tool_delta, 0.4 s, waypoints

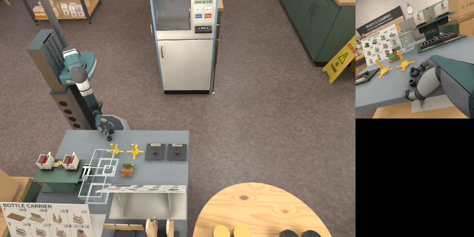R -536 1279 996, 83 45 -33, -37 0 -93, 34, tips 15 13 124, 15 81 125, 6 44 75. Base. Camera 2067, -4 76 64, 100 5 0

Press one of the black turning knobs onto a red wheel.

R485500507500500500501t500500500i500500500m500500500 B500500500
